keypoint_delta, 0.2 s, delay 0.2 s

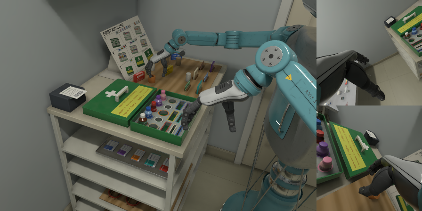R 17 584 1174, -2 100 0, -99 -2 -13, 53, tips 14 13 125, 21 80 126, 4 80 125. L 147 387 502, 0 100 0, 99 0 -12, 96, tips 15 12 123, 21 -106 124, 4 -106 125. Base. Camera 680, 2 55 83, 100 -4 0

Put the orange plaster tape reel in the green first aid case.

R474513575505499490503502511t500500500i500500500m500501500 L500500500 B500500500
